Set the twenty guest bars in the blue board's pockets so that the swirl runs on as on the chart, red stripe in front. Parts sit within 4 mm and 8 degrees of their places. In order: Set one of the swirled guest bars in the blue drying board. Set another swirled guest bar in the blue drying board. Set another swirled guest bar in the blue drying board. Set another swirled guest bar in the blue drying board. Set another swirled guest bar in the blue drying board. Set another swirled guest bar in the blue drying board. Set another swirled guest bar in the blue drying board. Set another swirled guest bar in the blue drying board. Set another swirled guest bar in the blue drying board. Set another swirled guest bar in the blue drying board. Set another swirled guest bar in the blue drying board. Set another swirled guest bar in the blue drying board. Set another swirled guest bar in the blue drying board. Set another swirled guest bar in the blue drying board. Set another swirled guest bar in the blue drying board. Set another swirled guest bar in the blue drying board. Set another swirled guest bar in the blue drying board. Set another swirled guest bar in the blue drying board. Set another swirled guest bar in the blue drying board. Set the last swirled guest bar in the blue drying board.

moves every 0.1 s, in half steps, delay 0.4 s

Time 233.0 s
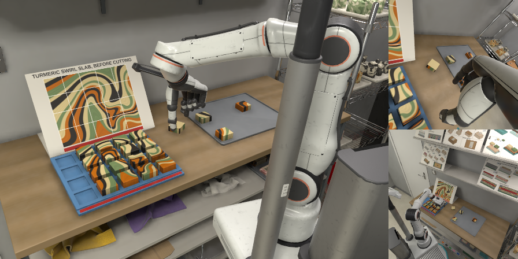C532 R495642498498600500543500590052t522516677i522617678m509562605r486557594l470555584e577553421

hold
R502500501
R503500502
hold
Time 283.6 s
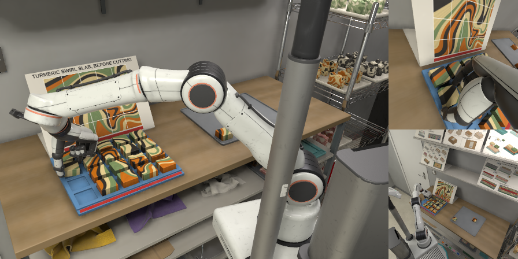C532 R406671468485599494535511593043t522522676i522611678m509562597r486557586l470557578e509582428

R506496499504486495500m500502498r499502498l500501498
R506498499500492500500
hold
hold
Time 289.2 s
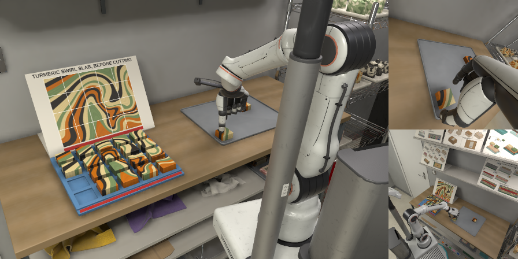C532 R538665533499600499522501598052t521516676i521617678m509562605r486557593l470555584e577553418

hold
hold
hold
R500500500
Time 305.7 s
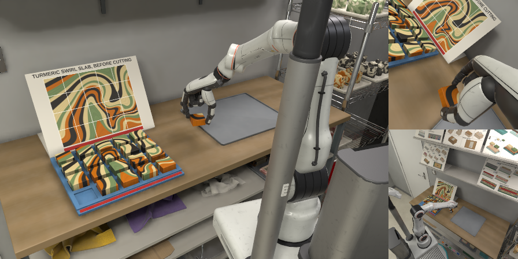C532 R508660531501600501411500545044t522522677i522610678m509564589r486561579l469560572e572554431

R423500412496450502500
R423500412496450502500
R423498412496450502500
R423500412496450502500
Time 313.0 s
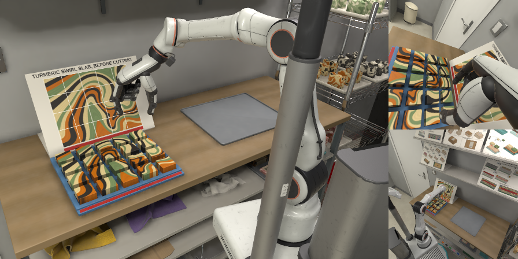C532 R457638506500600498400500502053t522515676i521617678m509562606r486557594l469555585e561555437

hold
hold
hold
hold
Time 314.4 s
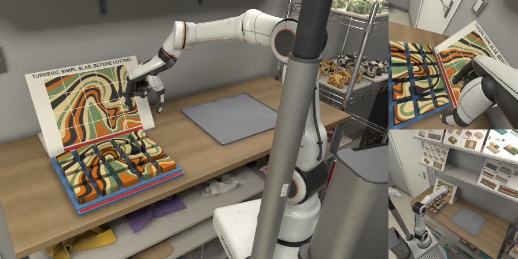C532 R461641514500600500402500519053t522515676i521617678m509562606r486557594l469555585e562555437

done
